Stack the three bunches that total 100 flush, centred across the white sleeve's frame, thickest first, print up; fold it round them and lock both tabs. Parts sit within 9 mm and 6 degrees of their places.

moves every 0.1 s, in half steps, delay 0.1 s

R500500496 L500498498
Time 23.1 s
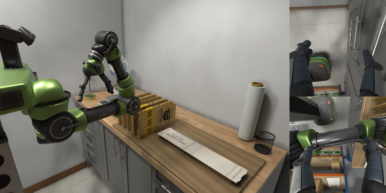C521 R444567435500600500573500569126t500425646i512574647m488574647e475592467 L338718606501600503586497551126t500575645i512426647m488426647e332670510

B497496500
B489486500
B479473500
B473464500
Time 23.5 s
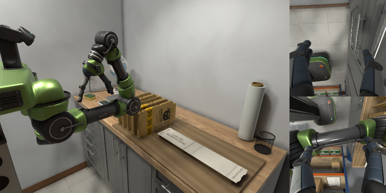C521 R444567432500600499573501569126t500425646i512574647m488574647e475592464 L338719602501600503586498551126t500575645i512426647m488426647e333670507

B472462500
B475467500
B483478500
hold
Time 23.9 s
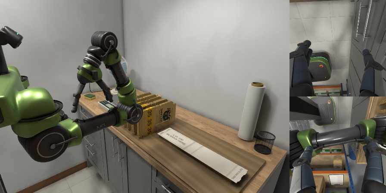C521 R447567408500600500573500569126t500425646i512574647m488574647e478592444 L341716581501600504586497551126t500575645i512426647m488426647e335670487

hold
hold
hold
hold
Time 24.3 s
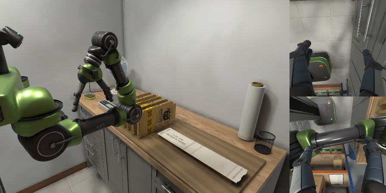C521 R446567412500600499573501569126t500425646i512574647m488574647e477593442 L341719583501600503586498551126t500575645i512426647m488426647e335670485

hold
hold
hold
hold
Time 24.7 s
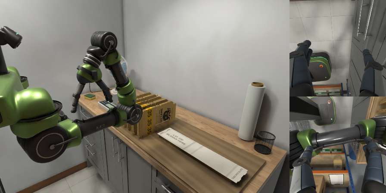C521 R446567409500600500573500569126t500425646i512574647m488574647e478592442 L341718581501600503586498551126t500575645i512426647m488426647e335670485

hold
hold
hold
R500498496 L500496498
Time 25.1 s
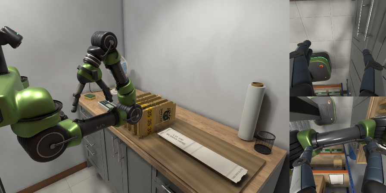C521 R446567410500600500573500569126t500425646i512574647m488574647e477592442 L341718582501600503586498551126t500575645i512426647m488426647e335670485

R500490498e500494500 L500490498e500490502
R500480498e500484500 L500478498e500480502
R500468496e500472500 L500466498e500468502
R500458494e500462500 L500456498e500458502
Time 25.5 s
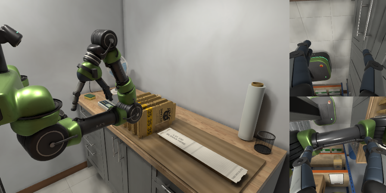C521 R446565410500600500573500569126t500425646i512574647m488574647e477591442 L341716582501600503586498551126t500575645i512426647m488426647e335668485

R500448496e500452500 L500446498e500450502
R500438496e500442500 L500436498e500446502
R500436496e500440500 L500434498e500446502
R500440496e502444500 L500440498e500446502
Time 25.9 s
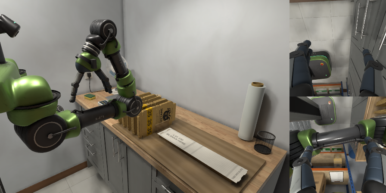C521 R446556410500600500573500569126t500425646i512574647m488574647e477583442 L341707582501600503586498551126t500575645i512426647m488426647e335661485

R500446496e500448500 L500444498e500446502
R500448496e500450500 L500446498e500446502
R500446496e500450500 L500444498e500446502
R500446496e500448500 L500444498e500446502
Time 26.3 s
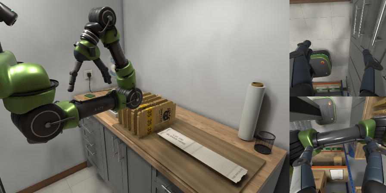C521 R446546410500600500573500569126t500425646i512574647m488574647e477573442 L341697582501600503586498551126t500575645i512426647m488426647e335652485

R500446496e500450500 L500444498e500446502
R500446496e500450500 L500444498e500446502
R500448496e500452500 L500446498e500446502
R500446496e500450500 L500444498e500446502
